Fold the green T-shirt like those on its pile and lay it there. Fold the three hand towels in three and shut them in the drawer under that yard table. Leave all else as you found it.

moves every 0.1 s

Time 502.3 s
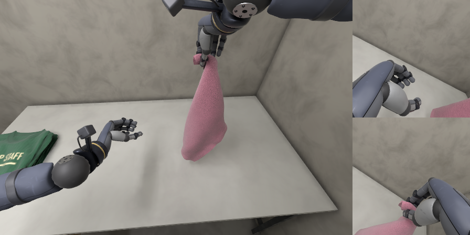C545 R518545354499597524492476597002t516534625i522550626m505551627r487547622l472549609e598506290 L465601337576542549554500416035t515478624i521428625m504427625r488427622l472425610e370580258 E500545

hold
hold
hold
hold
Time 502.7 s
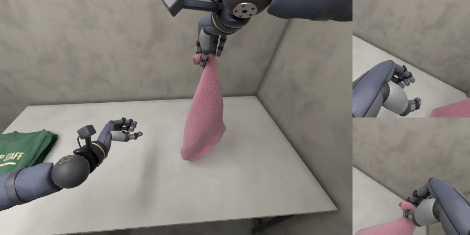C545 R518545354499597524492476597002t516534625i522550626m505551627r487547622l472549609e598506290 L465601337576542549554500416035t515478624i521428625m504427625r488427622l472425610e370580258 E500545

hold
hold
hold
hold
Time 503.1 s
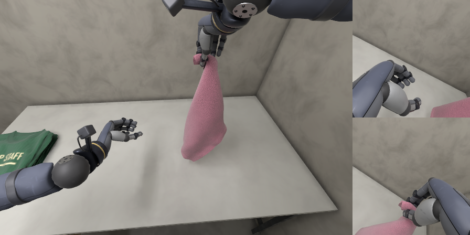C545 R518545354499597524492476597002t516534625i522550626m505551627r487547622l472549609e598506290 L465601337576542549554500416035t515478624i521428625m504427625r488427622l472425610e370580258 E500545

hold
hold
hold
hold
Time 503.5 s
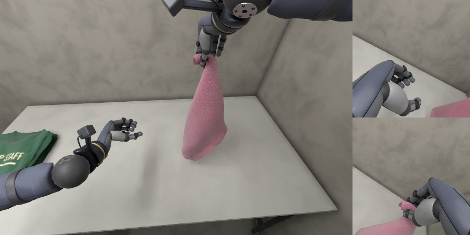C545 R518545354499597524492476597002t516534625i522550626m505551627r487547622l472549609e598506290 L465601337576542549554500416035t515478624i521428625m504427625r488427622l472425610e370580258 E500545

hold
hold
hold
hold
